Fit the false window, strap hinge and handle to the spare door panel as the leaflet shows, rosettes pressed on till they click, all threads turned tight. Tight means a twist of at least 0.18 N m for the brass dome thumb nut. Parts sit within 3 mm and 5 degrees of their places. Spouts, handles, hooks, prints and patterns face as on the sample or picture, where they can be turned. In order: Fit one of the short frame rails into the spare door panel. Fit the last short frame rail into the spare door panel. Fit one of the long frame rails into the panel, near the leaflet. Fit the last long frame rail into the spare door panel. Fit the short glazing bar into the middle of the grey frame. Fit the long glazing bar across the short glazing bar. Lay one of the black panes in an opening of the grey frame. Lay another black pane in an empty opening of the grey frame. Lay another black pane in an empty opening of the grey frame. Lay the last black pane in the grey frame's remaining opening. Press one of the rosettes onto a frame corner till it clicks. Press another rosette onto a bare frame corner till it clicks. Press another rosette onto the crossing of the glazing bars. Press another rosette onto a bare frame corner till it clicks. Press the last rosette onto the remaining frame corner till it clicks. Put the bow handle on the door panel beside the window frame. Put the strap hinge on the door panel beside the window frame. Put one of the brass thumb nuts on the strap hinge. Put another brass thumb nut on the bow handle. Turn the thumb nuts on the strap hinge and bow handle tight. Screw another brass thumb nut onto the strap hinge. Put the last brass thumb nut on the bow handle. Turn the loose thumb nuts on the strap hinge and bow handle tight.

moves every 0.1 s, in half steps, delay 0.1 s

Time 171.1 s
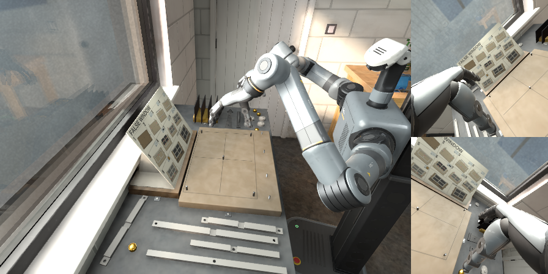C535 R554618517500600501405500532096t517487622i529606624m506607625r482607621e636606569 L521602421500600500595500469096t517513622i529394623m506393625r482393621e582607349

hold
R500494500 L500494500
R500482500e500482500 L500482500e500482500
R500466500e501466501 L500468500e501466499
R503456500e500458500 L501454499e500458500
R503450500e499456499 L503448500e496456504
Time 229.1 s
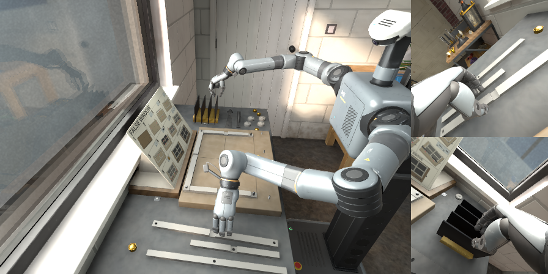C535 R516646577499600501401499514019t517529624i525564625m506564624r487540567e631599573 L512675373501600498521502598031t517477624i526430625m506430625r485430621e585602343

hold
hold
R499502499
hold
R503498500 L500504497t500501500i500499500m500499500r500499500
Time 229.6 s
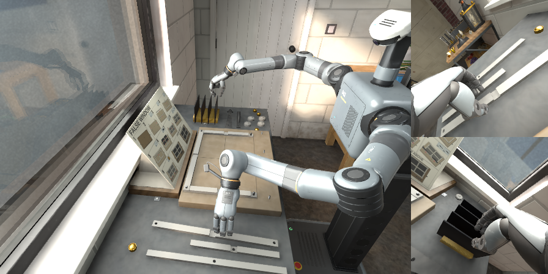C535 R516647577500600501401499514019t517529624i525564625m506564624r487540567e631599573 L512675373501600498521502598031t517477624i526430625m506430625r485430621e585602343

L494516492500504500500
L492520491r500499500
hold
L499502499500500503500
hold
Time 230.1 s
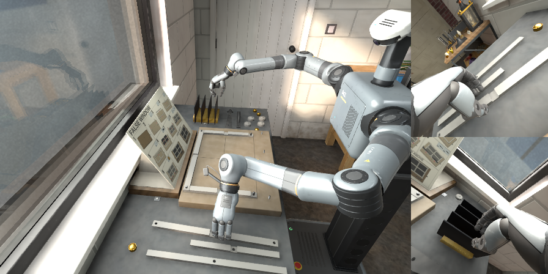C535 R516647577500600501401499514019t517529624i525564625m506564624r487540567e631599573 L511678372500600498523502597033t517478624i526429625m506429625r485429621e585603343

hold
hold
hold
hold
hold
L501512499
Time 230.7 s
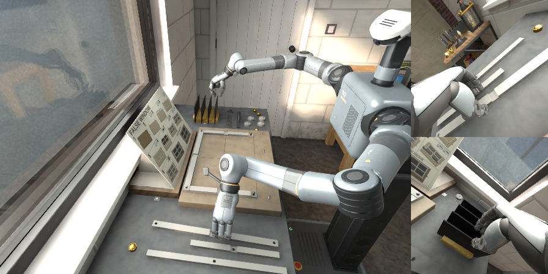C535 R516647577499600501401499514019t517529624i525564625m506564624r487540567e631599573 L511678371500600498523502597033t517478624i526429625m506429625r485429621e586603343

L501526499
L501530499
L500524500
L500518500
L500514500
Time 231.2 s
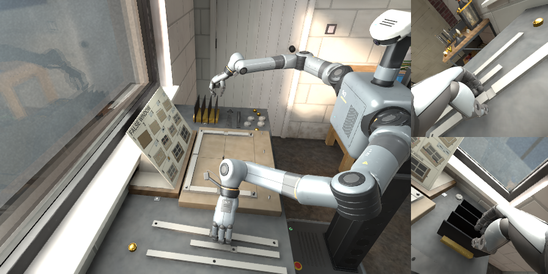C535 R516646577499600501401499514019t517529624i525564625m506564624r487540567e631599573 L511684371500600498523502597033t517478624i526429625m506429625r485429621e585606344

hold
L501508501501502499500
hold
L501508499501500499500
Lt500497500i500504500m500502500r500502500
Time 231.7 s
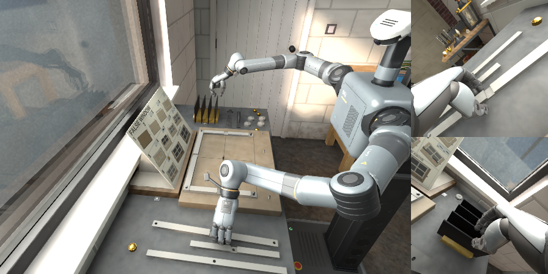C535 R517646577499600500401499514019t517529624i525564625m506564624r487540567e631599573 L511684371500600498523502597032t517477624i526429625m506429624r485429621e585606344

Lt500495500i499506500m500505500r500505500
Li499506500
Lt500495500i499507500m500505500r500505500
Lt500495499i499507499m500505500r500505500
Lt500495499i499507499m500505500r500505500
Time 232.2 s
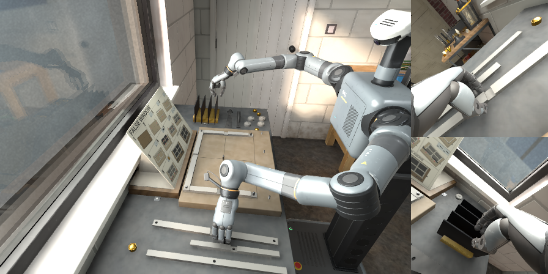C535 R517646577499600500401499514019t517529624i525564625m506564624r487540567e631599573 L511684372500600499523502597023t517475624i525436625m506435624r486435621e585606344

Lt500499499i500501499m500505500r500505500
Lt500499500m500505500r500505500
Lt501493499i500505499m500501500r501506500
L501506499t502481495i499512497m500503498r500502499
Lt503469490i499517495m500506497r500504499
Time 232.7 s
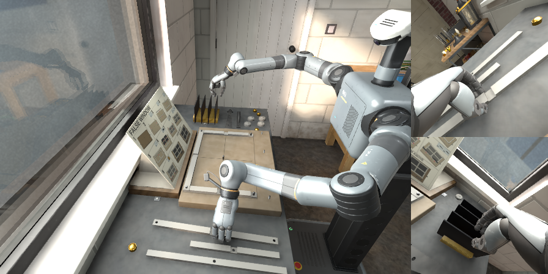C535 R517646577499600500401499514019t517529624i525564625m506564624r487540567e631599573 L511684371500600499523501597020t517475624i525439625m506439625r486441621e585606344

Lt504466488i499517493m500507496r500504498
Li499518493m500507497
Lm500508497
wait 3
L501484499
L503458500499500499500
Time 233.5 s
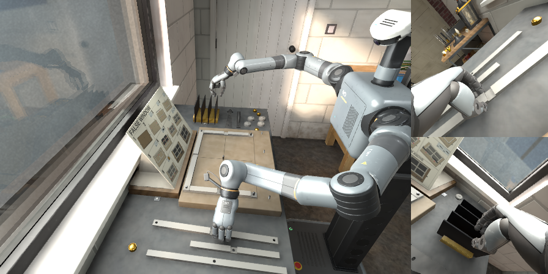C535 R517647577499600500401499514019t517529624i525564625m506564624r487540567e631599573 L511683371500600499523501597018t517474624i525439625m506439624r486441621e585606344

L510436507500506500500
L524430521500512500500e517460481
L542430537500520500500e519458479
L555436552500528500500
L563456559499534499500
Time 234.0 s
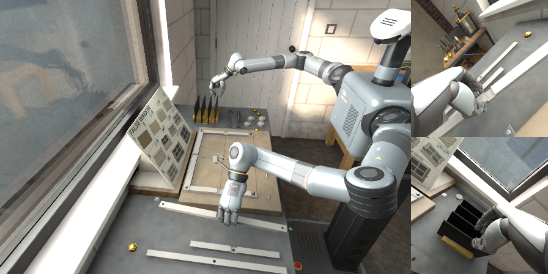C535 R517647577500600500401500514019t517529624i525564625m506564624r487540567e631599573 L520666379500600498537502593018t517474624i525439625m506439624r486441621e590597339

L562476563500536500500
L557492565500536500500
L553500566500538500500
L550504567501536499500
L546504565501536499500e495502506
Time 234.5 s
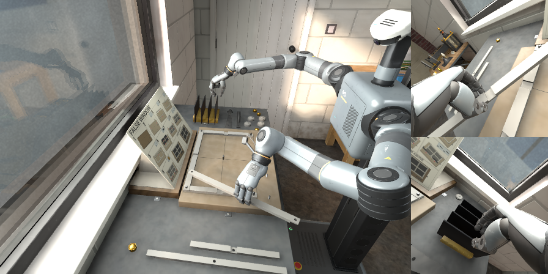C535 R517646577500600501401499514019t517529624i525564625m506564624r487540567e631599573 L535663397499600498567502574018t517474624i525439625m506439624r486441621e593596337

L542504567500536500500e486502512
L539502567500536500500
L535502566501536499500
L532504569501536499500
L526502569500536500500
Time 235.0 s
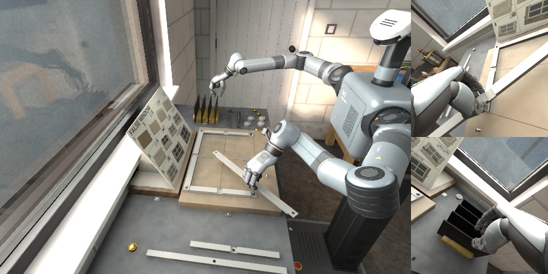C535 R517646577500600501401499514019t517529624i525564625m506564624r487540567e631599573 L546664416499600499589502546018t517474624i525439625m506439624r486441621e588599341

L524502570500536500500
L519504571501536499500e473512530
L515504570501536499500e475510528
R500500500 L512502570501536501500e473508533
L510502570501536501500e474508535
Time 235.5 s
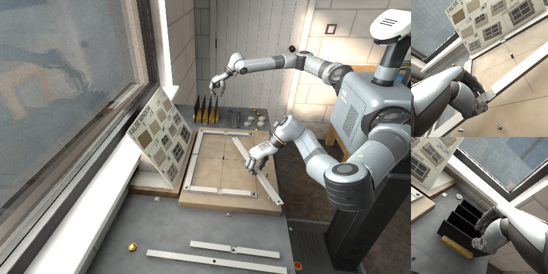C535 R517647577500600501401499514019t517529624i525564625m506564624r487540567e631599573 L550665436499600499599501513018t517474624i525439625m506439624r486441621e580602349

L503504572501536499500e476510532
L500506569501534499500e476506535
L500512557501528501500
L498518541501522501500
L498516520
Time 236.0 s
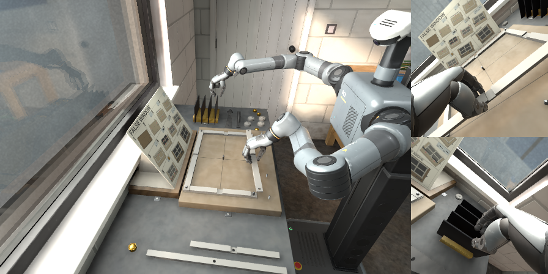C535 R516647577500600501401499514019t517529624i525564625m506564624r487540567e631599573 L550668453498600500599501484018t517474624i525439625m506439624r486441621e574605358

L499510504
hold
hold
L500500500
hold
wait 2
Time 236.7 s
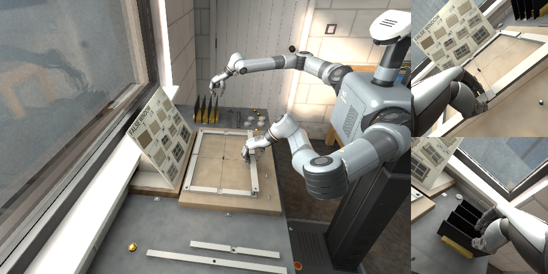C535 R516646577499600501401499514019t517529624i525564625m506564624r487540567e631599573 L550669453498600500599502483018t517474624i525439625m506439624r486441621e574606359

Lt503468488i498519492m500507497
hold
hold
L503504500501504499500
L504506498504508498500
hold
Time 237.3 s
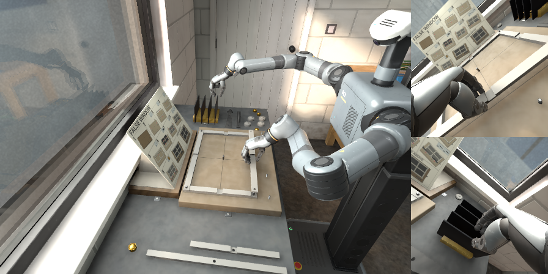C535 R516647577499600500401499514019t517529624i525564625m506564624r487540567e631599573 L551670453499600501598501480018t516474624i525439625m506439624r486440621e575606357

hold
L500500500501500499500
hold
hold
hold
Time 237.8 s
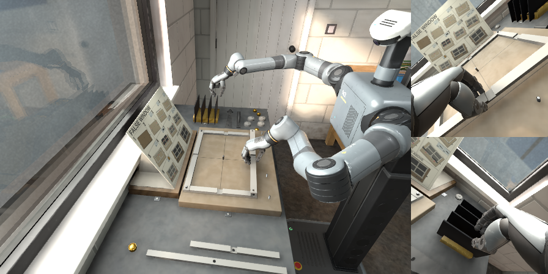C535 R516646577499600501401499514019t517529624i525564625m506564624r487540567e631599573 L551670453500600502598501480018t516474624i525439625m506439624r486440621e575606357

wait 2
L500502500499498501500
L499504501499496501500
L500506503
L501506501
L500510500
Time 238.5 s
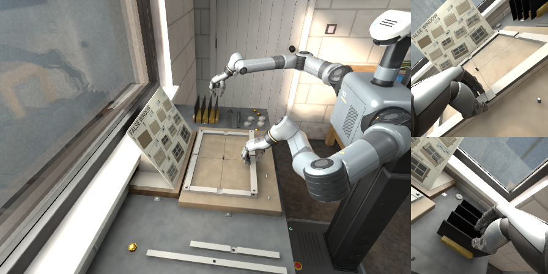C535 R516647577499600501401499514019t517529624i525564625m506564624r487540567e631599573 L551671454499600502598501481018t516474624i525439625m506439624r486440621e575607358

L500512500
L501510499
L504508498
L503506500
L503506503
